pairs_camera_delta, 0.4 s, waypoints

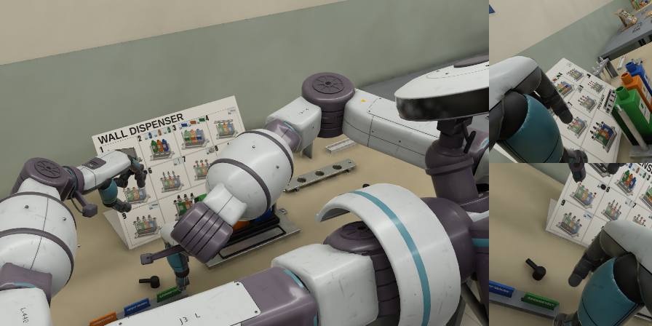R -142 233 1114, -5 80 60, -33 -58 74, 25, tips 22 26 153, 22 89 155, 9 54 93. L -251 68 1160, 25 52 82, -42 82 -39, 25, tips 22 -27 153, 22 -89 155, 9 -54 93. Base. Camera 1671, -2 -85 -52

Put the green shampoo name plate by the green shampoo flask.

R: position x=-2 y=+10 z=+6 rotation rx=-0.2 ry=-0.3 rz=+0.4 grip=-1 thumb thumb_x=+0 thumb_y=+0 thumb_z=+0 index index_x=+0 index_y=+0 index_z=+0 middle middle_x=+0 middle_y=+0 middle_z=+0 | L: position x=+0 y=-1 z=-1 grip=+1 thumb thumb_x=+0 thumb_y=+0 thumb_z=+0 index index_x=+0 index_y=+0 index_z=+0 middle middle_x=+0 middle_y=+0 middle_z=+0 | base forward=-1 left=+0 turn_left=+0.0
